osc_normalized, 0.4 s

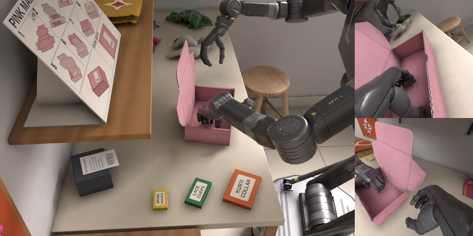R 494 -204 939, -25 42 -87, 93 37 -9, 30, tips 15 24 124, 21 69 125, 4 69 125, -12 70 122, -27 72 109. L 478 54 817, 1 0 -100, -37 93 -1, 61, tips 15 -9 124, 21 -85 125, 4 -84 125, -13 -85 122, -28 -87 109. Base. Camera 441 1062 1750, 13 -74 -66, -99 -15 -2

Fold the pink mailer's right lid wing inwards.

[0.266, -0.021, -0.030, 0.117, 0.126, -0.155, 0.37, 0.000, 0.000, 0.000, 0.000, 0.000, 0.000, 0.000, 0.000, 0.000, 0.000, 0.000, 0.000, 0.000, 0.000, 0.000, -0.001, -0.002, 0.001, 0.000, 0.000, 0.000, -0.20, -0.001, -0.009, -0.002, 0.000, 0.007, -0.003, -0.002, -0.008, 0.002, 0.000, 0.000, 0.000, 0.000, 0.000, 0.000, 0.000, 0.000, 0.000]
